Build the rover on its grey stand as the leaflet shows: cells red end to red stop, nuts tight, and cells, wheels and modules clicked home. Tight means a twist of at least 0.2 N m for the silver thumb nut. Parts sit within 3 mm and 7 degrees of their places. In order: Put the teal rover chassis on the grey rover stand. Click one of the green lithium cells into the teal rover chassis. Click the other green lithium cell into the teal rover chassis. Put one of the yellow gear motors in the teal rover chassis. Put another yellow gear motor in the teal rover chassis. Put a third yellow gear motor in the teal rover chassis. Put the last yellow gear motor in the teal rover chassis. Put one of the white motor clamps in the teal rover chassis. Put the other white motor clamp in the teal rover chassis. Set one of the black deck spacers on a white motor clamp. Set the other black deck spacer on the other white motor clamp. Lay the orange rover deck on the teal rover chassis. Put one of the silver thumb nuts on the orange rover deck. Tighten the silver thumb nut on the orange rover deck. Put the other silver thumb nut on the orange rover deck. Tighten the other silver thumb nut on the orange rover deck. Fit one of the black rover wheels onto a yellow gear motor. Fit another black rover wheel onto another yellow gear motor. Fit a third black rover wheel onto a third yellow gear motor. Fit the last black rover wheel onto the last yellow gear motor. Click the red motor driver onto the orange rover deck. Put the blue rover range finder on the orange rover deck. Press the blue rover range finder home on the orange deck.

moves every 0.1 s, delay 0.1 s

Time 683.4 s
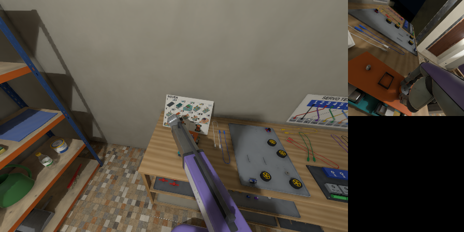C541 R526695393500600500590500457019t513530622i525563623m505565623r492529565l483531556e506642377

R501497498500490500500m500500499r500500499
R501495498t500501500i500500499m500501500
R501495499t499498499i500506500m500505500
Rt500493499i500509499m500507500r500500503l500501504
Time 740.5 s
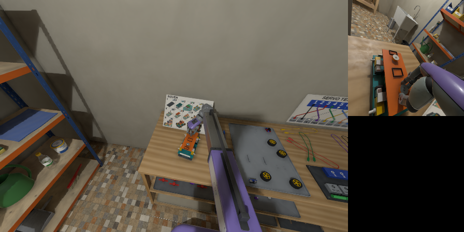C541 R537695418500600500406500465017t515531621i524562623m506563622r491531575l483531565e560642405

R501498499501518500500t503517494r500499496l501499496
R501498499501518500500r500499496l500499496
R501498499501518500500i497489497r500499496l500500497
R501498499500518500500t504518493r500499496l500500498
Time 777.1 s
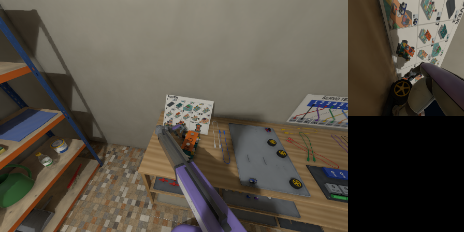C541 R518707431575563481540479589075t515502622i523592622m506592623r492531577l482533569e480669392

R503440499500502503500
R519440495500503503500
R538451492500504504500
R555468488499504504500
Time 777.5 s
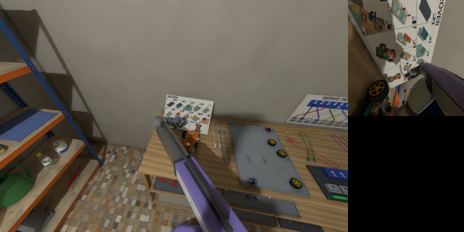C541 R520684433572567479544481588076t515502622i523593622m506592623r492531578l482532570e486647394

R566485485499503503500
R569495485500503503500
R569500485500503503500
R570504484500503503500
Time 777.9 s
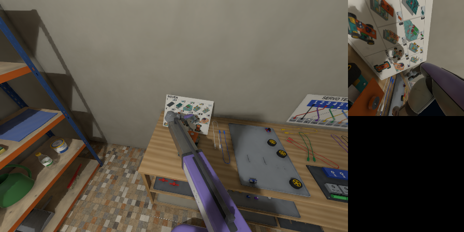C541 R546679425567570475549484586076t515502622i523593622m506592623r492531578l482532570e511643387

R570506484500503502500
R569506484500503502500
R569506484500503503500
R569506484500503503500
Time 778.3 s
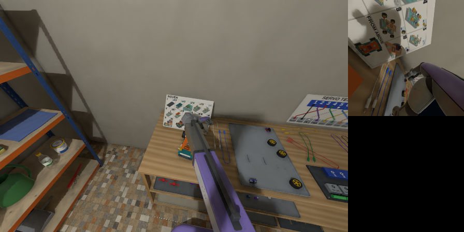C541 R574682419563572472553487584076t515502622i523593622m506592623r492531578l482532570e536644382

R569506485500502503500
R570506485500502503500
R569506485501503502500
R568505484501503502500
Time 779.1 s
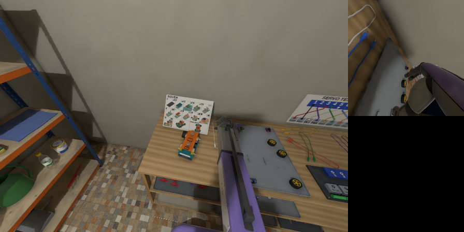C541 R629688406554578467560492580076t515502622i523593622m506592623r492531578l482532570e585645374

R569506485500503502500
R568506485500502502500
R569506485501502503500
R568506485501503503500
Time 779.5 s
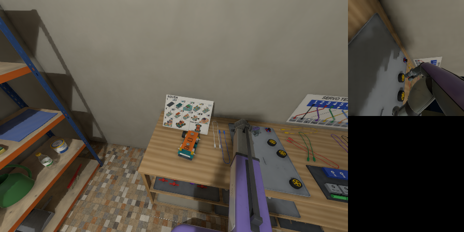C541 R657691400549580465563495577076t515502622i523593622m506592623r492531578l482532570e610647371

R568507485500503503500
R568508485500503502500
R567510485501502502500
R563513486501502502500
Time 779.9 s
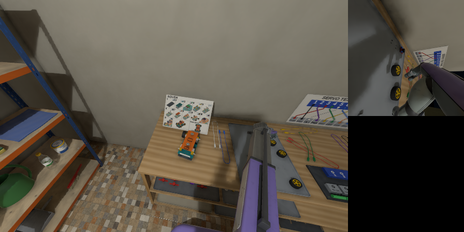C541 R685695394544582463567498574076t515502622i523593622m506592623r492531578l482532570e635649369

R554516487500502502500
R542519491500502502500
R527520494
R513518497501501501500
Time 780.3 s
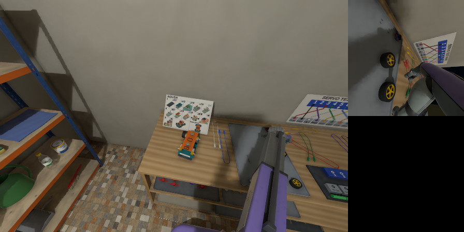C541 R705702390540583462569500572076t515502622i523593622m506592623r492531578l482532570e653655367

R503512499
R500505499
hold
hold
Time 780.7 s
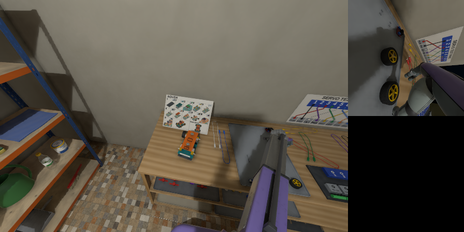C541 R707707389539584462570500572076t515502622i523593622m506592623r492531578l482532570e654658367

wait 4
R499499500
hold
hold
R499499499
hold
hold
R498509495
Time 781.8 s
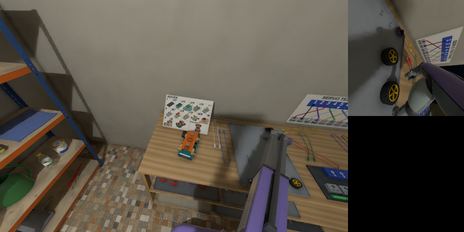C541 R706707389539584462570500572076t515502622i523593622m506592623r492531578l482532570e654658367

R498519492
R498524493
R499522497
R500513498
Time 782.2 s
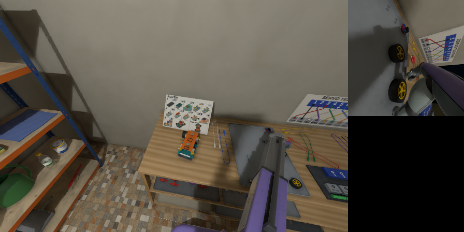C541 R706715387539584462570500572076t515502622i523593622m506592623r492531578l482532570e653665366

R500504499
hold
Rt500502500i500498501m500499500
Rt500506500i500495501m500496500
Rt500509500i500492501m500492500
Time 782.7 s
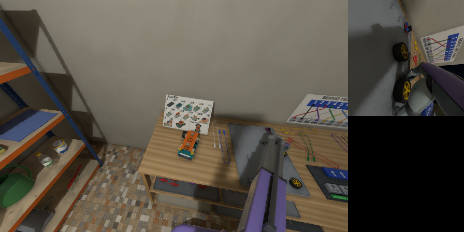C541 R706717387539584462570500572072t515504622i523590623m506591623r492531578l482532570e653666366

Rt500511500i500490501m500490500
Rt500509500i500490500m500489500
Rt500506500i500492500m500495500
Rt500495500i500505500m500499500
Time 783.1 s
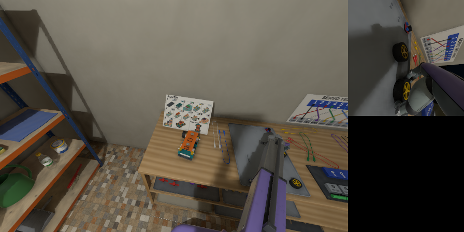C541 R706717387539584462570500572054t514512623i524580623m506581624r492531578l482532570e653666366

Rt501506499i500502500m500495499r500499498l501500499
Rt502518497i499495500m500490497r500499496l501499496
Rt502525495i499488500m500486496l502499496
Rt501522496m500485496r500499496l502499496
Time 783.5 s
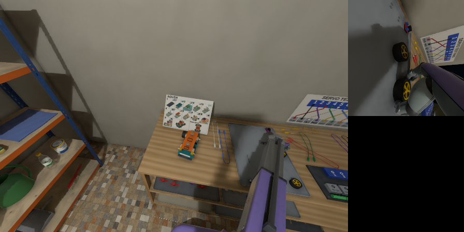C541 R706717387539584462570500572052t515514622i523581624m506581623r492531575l482531567e653666366

Rt501524495i499487499m500481496r500499496l502500496
Rt501525494m500482496r500499496l501499496
Ri499489499r500499496l501499496
Rr500499496l500499496
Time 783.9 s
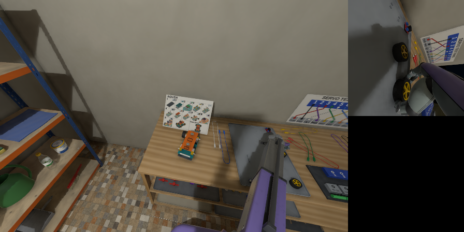C541 R706717387539584462570500572051t515513622i523580623m506579623r492529571l484530561e653666366

hold
R498492499r500499496
R494480500501500501500r500499496l500501499
R479475502505498504500
R457480504510496510500
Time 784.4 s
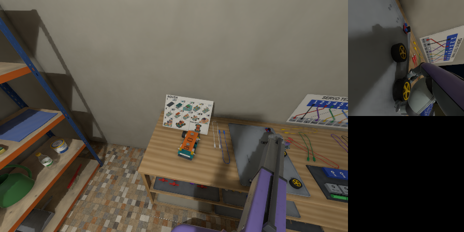C541 R704712388538585463569500572051t515514622i523580623m506579623r492528567l483530558e651661364

R440487505513495515500r500500497l501500499
R435489506514495517500
R434490506514495517500
R433491506514495518500
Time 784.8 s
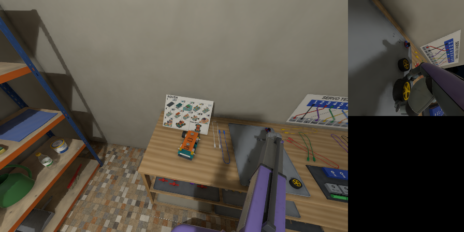C541 R681707391523595481564499577051t515514622i523580623m506579623r492528565l484531557e637653356

R433491506514495518500
R433491507514494519500
R433492507513494519500
R433492507513494520500
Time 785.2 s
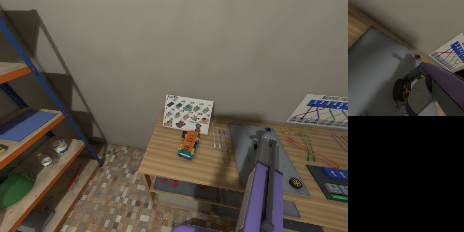C541 R653704394500600501559499581051t515514622i523580623m506579623r492528565l484531556e623650349

R434492507513495520500
R434493507512495520500
R434494507512494520500
R434494507512494520500
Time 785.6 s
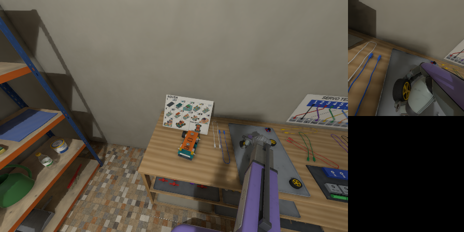C541 R626702398474595516553500585051t515514622i523580623m506579623r492528565l484531556e612650343

R434495508511494520500
R433498509510494521500t500526494r500501498
R433502511510494521500
R435506512510495520500
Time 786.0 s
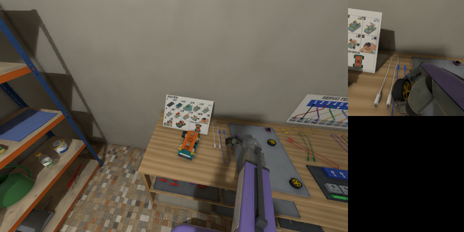C541 R598700402449582526546500589051t515513622i523580623m506579623r492528564l484531556e600656342

R437511513509495519500
R442515513508496517500
R451518513506496514500
R461520512505497511500
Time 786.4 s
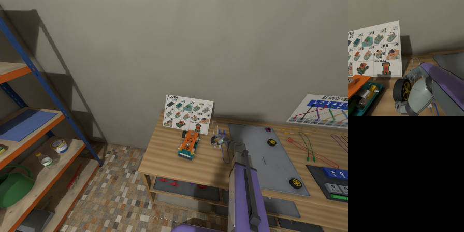C541 R573704408430564531540500592051t514514622i523580623m506579623r493528564l484531556e589668345

R471519510503498508500
R481514507502499506500
R489508504
hold
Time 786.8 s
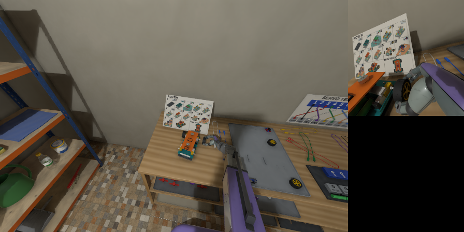C541 R562710412423555532538500593051t514514622i523580623m506579623r493528564l484531556e584676348

R499501500
hold
hold
hold
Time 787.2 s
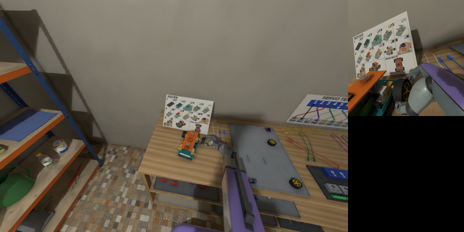C541 R561711412423555532538500593051t514514622i523580623m506579623r493528564l484531556e584676348

hold
R501499499
hold
R501499499
R501499499
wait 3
R500498501
R499496503501501501500
R498497503
R498498502
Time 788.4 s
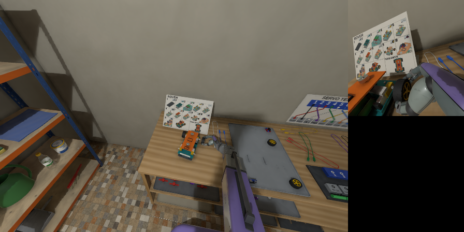C541 R561710413422554533538500592051t514514622i523580623m506579623r493528564l484531556e583676349

R497499501
R497499501
R497499501
R497499501
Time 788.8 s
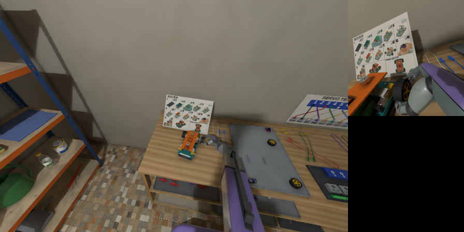C541 R560710414422554533539500592051t514514622i523580623m506579623r493528564l484531556e582676349

R497499500
R497499500
R497499501
R497499501
